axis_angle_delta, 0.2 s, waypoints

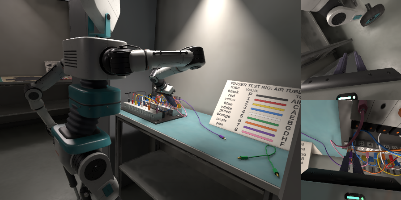R 550 -82 936, 69 1 -72, -1 100 0, 12. L 63 372 513, 49 -19 -85, -77 36 -52, 30. Base. Camera -325 -834 1207, 65 73 -21, 75 -65 5

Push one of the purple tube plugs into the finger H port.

right position: 0.0 0.0 -0.4; rotation: -0.15 0.98 0.12 0.1; gripper: 0.0
left position: 0.0 0.0 0.0
base: 0.0 0.0 0.0
